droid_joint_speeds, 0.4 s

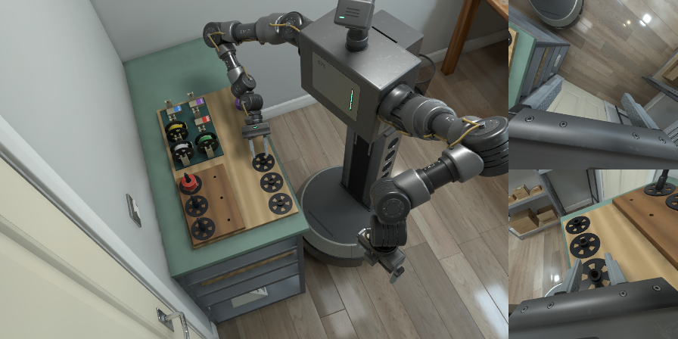R joints 50 63 -107 132 9 -21 -133, 364 -160 82, 42 73 -54, 87 -50 -1, 41. L joints -21 135 14 107 -63 35 130, 438 490 365, 0 0 -100, 0 100 0, 110. Torso joints 796. Base. Camera 834 691 1500, -24 -48 -84, -79 60 -12

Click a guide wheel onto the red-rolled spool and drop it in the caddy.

[-0.08, -0.04, -0.10, -0.09, 0.19, 0.12, -0.15, 0.63, 0.02, 0.00, 0.00, 0.00, -0.01, 0.01, -0.01, 0.00, -0.004, 0.000, 0.000, 0.000]
